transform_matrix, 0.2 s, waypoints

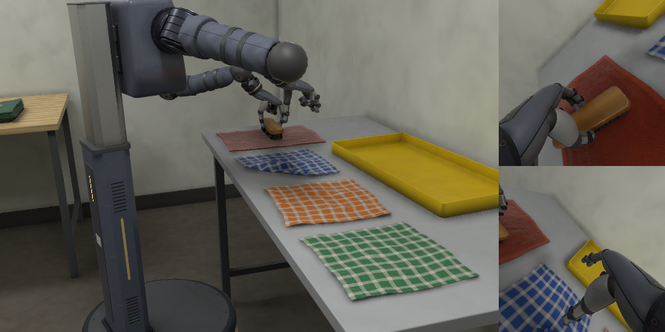R 440 -237 158, 15 0 -99, 99 0 15, 96, tips 15 -12 123, 23 106 124, 6 106 125, -10 40 66, -21 39 59. L 531 55 56, 0 2 -100, -93 36 0, 45, tips 15 -15 124, 23 -75 125, 6 -75 125, -10 -42 56, -22 -42 51. Base. Camera -541 -1517 530, 50 81 -32, 85 -53 -4
right matrix: -0.003 0.989 0.147 0.440 1.000 0.004 -0.002 -0.237 -0.003 0.147 -0.989 0.158; gripper: 0.096; thumb: 0.015 -0.012 0.123; index: 0.023 0.106 0.124; middle: 0.006 0.106 0.125; ring: -0.010 0.040 0.066; little: -0.021 0.039 0.059
left matrix: -0.358 -0.934 0.005 0.531 -0.934 0.358 0.015 0.055 -0.016 0.001 -1.000 0.056; gripper: 0.045; thumb: 0.015 -0.015 0.124; index: 0.023 -0.075 0.125; middle: 0.006 -0.075 0.125; ring: -0.010 -0.042 0.056; little: -0.022 -0.042 0.051
base: 0.000 0.000 0.000

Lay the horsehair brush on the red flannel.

right matrix: -0.003 0.989 0.147 0.439 1.000 0.004 -0.002 -0.237 -0.003 0.147 -0.989 0.158
left matrix: -0.357 -0.934 0.008 0.531 -0.934 0.357 0.015 0.055 -0.017 -0.002 -1.000 0.044; gripper: 0.030; thumb: 0.016 -0.037 0.120; index: 0.023 -0.064 0.124; middle: 0.006 -0.063 0.122; ring: -0.011 -0.043 0.056; little: -0.021 -0.041 0.052
